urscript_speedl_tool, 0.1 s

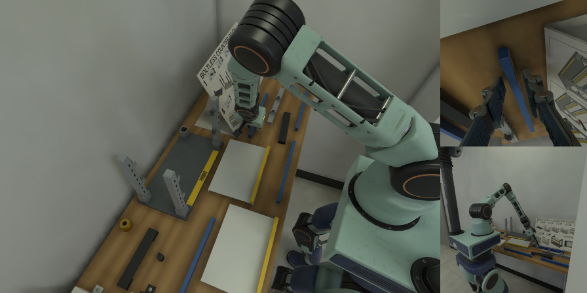R 116 732 682, 17 87 46, -93 -1 36, 28. Base. Camera 1564, -2 79 62, 100 3 0

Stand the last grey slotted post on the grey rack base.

speedl(in_tool([-0.050, 0.000, -0.087, 0.00, 0.00, 0.00]), a=5)
rq_move(203)
set_base([0.000, 0.000, 0.00])
